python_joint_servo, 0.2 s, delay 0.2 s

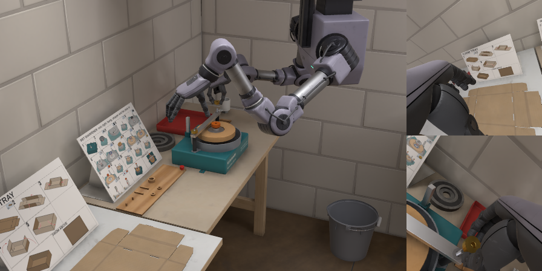R joints -17 33 127 5 -80 49, 386 -418 225, 0 0 -100, 86 -51 0, 23, tips 15 27 124, 22 65 125, 5 65 125, -12 42 56, -28 40 51. L joints 54 27 96 28 -112 3, 593 425 527, 0 0 -100, -100 0 0, 96, tips 15 12 123, 26 -105 124, 5 -106 125, -16 -106 122, -40 -102 103. Torso joints 663. Base. Camera 725 1995 1202, -10 -90 -43, -99 12 -1
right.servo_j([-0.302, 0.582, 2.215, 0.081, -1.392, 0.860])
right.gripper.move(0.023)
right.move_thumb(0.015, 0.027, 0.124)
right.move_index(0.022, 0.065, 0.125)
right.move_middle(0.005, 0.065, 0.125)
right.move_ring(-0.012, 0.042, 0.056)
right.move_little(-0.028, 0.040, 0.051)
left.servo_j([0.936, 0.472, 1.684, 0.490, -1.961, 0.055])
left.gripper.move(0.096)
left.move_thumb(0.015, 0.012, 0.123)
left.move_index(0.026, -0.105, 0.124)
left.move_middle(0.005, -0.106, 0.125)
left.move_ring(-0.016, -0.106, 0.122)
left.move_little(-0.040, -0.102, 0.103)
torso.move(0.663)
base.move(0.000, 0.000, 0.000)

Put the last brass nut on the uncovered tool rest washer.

right.servo_j([-0.320, 0.547, 2.174, 0.054, -1.329, 0.849])
right.gripper.move(0.008)
right.move_thumb(0.016, 0.037, 0.121)
right.move_index(0.022, 0.059, 0.124)
right.move_middle(0.005, 0.060, 0.123)
right.move_ring(-0.012, 0.043, 0.056)
